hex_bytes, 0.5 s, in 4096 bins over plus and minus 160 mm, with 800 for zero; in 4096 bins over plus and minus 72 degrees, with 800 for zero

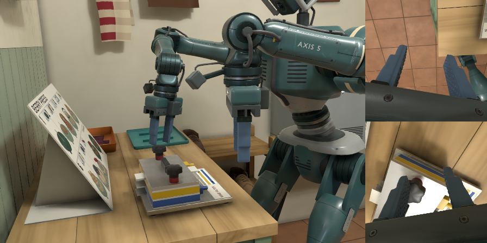R -74 267 932, -16 99 -5, 60 14 79, 47. L 100 199 604, -1 100 0, 4 0 100, 52. Base. Camera 381, -1 23 97, 100 4 0

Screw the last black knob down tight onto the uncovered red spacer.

71569274475A7577FA8DA800800800800800800862800800800
